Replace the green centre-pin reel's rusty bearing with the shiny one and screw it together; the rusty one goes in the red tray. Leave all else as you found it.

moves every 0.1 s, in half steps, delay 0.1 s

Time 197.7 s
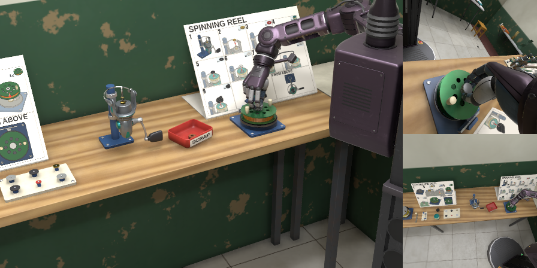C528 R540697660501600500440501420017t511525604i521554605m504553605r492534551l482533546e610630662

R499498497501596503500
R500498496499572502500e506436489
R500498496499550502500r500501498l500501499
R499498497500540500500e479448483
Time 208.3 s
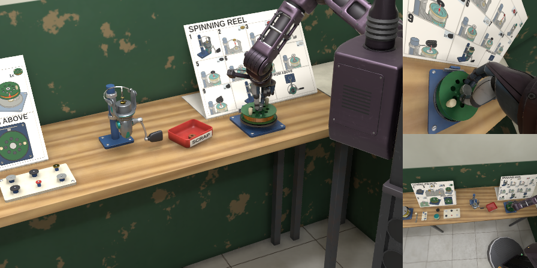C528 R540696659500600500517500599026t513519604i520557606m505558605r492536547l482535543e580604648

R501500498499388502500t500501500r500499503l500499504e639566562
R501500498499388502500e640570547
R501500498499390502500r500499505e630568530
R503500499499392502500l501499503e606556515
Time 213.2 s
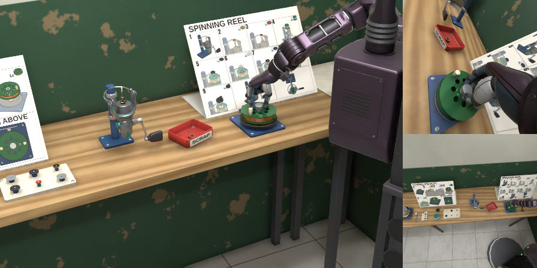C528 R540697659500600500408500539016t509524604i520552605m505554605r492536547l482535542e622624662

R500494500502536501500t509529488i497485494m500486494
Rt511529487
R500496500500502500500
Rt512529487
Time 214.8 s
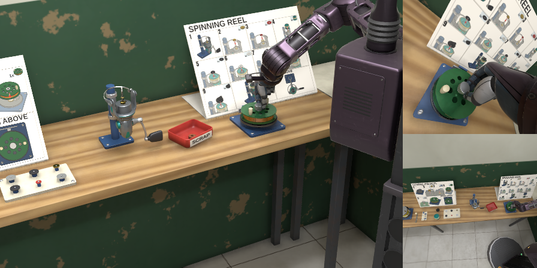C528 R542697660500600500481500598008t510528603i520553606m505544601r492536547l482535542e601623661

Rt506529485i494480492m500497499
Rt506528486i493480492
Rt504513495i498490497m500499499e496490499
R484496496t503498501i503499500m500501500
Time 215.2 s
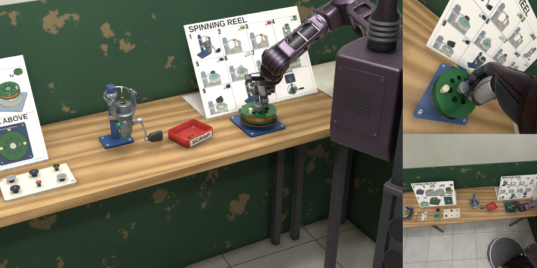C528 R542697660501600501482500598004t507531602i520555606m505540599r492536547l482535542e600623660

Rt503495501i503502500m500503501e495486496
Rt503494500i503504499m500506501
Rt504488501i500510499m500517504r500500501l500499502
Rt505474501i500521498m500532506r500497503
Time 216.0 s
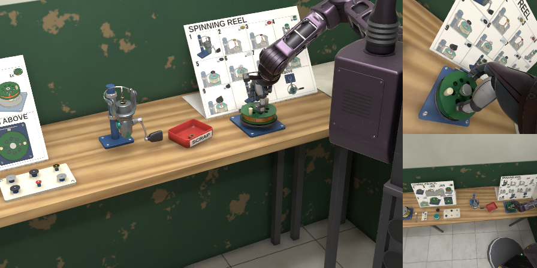C528 R539696659500600500481500598066t513503604i521577605m505585603r492534552l482534547e599620660

Rm500488503l500500501
Rm499485503r500500502l500500501e498492499
Rr500500502l500500501
R499498497e493484495
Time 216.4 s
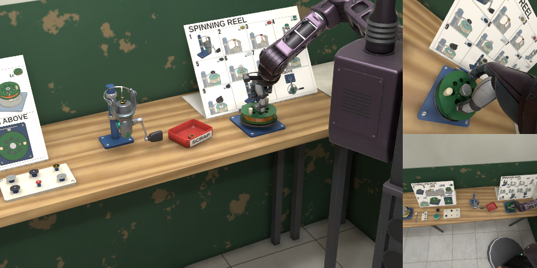C528 R540696659500600500481500598061t513503604i520576605m505577605r492534554l481534548e599620660

R499486497l501499502e496472494
R501462498r500500501e503460493
R507436494500498500500e522452493
R516416487500494500500e533434487
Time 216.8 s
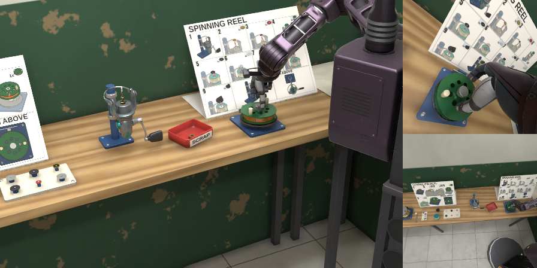C528 R540692659500600500481500598060t513503604i520576605m505576605r492534555l482533550e598615659

R527410474500494500500e541426483
R538418461500494500500e541422477
R540440462e537436476
R531458469499498497500e529458481
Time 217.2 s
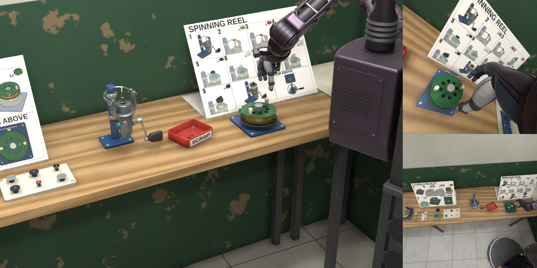C528 R546675654499600500476500597060t513503604i520576605m505576605r492534556l482533550e606601655

R518476481e518480492
hold
hold
hold
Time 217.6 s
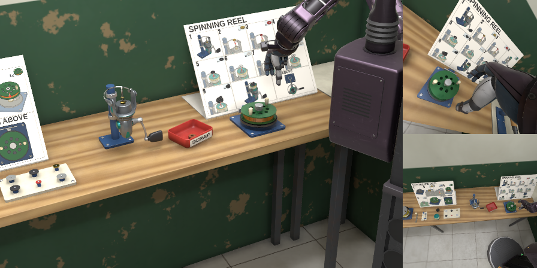C528 R549671651500600500476500597060t513503604i520576605m505576605r492534556l482533550e610595653

hold
hold
hold
hold
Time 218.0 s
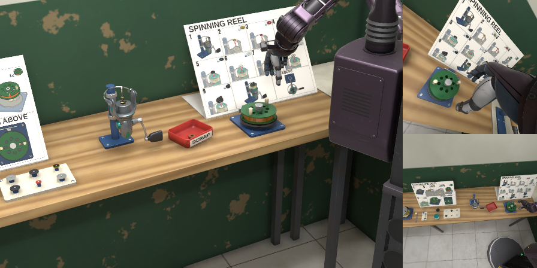C528 R549671651501600500476501597060t513503604i520576605m505576605r492534556l482533550e609595653

hold
hold
R499500497
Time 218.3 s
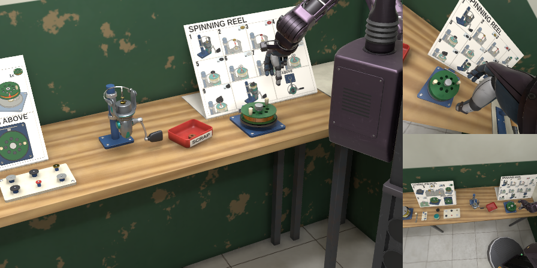C528 R549671651501600500476501597060t513503604i520576605m505576605r492534556l482533550e609595653

hold
hold
hold
hold
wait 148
done
